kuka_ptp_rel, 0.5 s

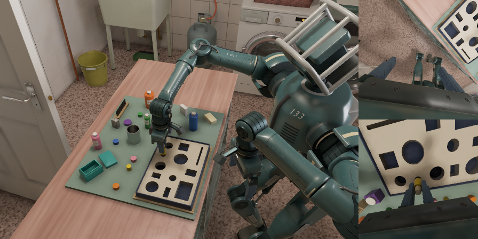R joints 105 26 -116 81 -72 74 -102, 530 -142 82, -1 0 -100, 48 88 0, 18. L joints 126 52 -96 115 -61 101 -116, 363 206 278, 0 0 -100, 0 -100 0, 110. Torso joints 387. Base. Camera 663 706 1024, -17 -71 -68, -97 24 -1

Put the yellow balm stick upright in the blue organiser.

R: PTP_REL {A1 -0.40, A2 -0.15, A3 -0.01, A4 -0.35, A5 -0.17, A6 -0.19, A7 -0.13}
R: GRIP(13.5)
L: PTP_REL {A1 -0.03, A2 -0.04, A3 -0.02, A4 -0.06, A5 -0.02, A6 -0.01, A7 -0.03}
